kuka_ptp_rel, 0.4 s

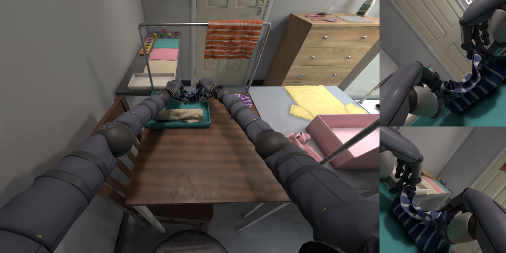R joints 59 10 -41 37 71 -15 -34, 839 -112 855, 56 23 -80, 73 31 60, 0, tips 16 42 123, 21 57 125, 4 57 125, -12 52 122, -28 54 110. L joints 70 -5 -82 16 25 -1 51, 842 -5 846, 55 -22 -81, -75 29 -59, 0, tips 16 -42 122, 21 -57 125, 4 -56 124, -12 -53 121, -27 -55 109. Torso joints 637. Base. Head -4 48. Camera 129 -7 1347, 67 -5 -74, -7 -100 0

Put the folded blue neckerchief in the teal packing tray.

R: PTP_REL {A1 -2.42, A2 2.62, A3 -1.86, A4 6.90, A5 -13.30, A6 -3.08, A7 15.94}
R: GRIP(0.0)
L: PTP_REL {A1 -2.39, A2 5.49, A3 4.39, A4 12.20, A5 2.59, A6 -7.31, A7 -7.15}
